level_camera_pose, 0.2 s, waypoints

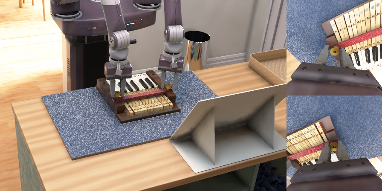R -39 962 1561, 0 100 0, -97 0 -23, 27. L 165 968 1653, 0 100 0, -99 0 15, 38. Base. Camera 1919, 3 53 85, 100 -6 0
R490740640500600500403500477027 L541742663500600500401500515038 B500500500

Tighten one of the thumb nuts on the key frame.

R490742640500600501403500477000 L541742663499600500401499515038 B501500500
